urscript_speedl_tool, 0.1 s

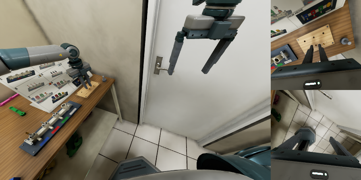R 204 198 298, 0 100 0, 100 0 6, 128. L -353 462 490, 0 100 0, 57 0 82, 23. Base. Camera 513, 0 72 70, 100 0 0

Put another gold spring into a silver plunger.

speedl(in_tool([0.000, 0.000, 0.000, 0.00, 0.00, 0.00]), a=5) # right
rq_move(0) # right
speedl(in_tool([-0.001, 0.000, 0.049, 0.00, 0.00, 0.00]), a=5) # left
rq_move(209) # left
set_base([0.000, 0.000, 0.00])
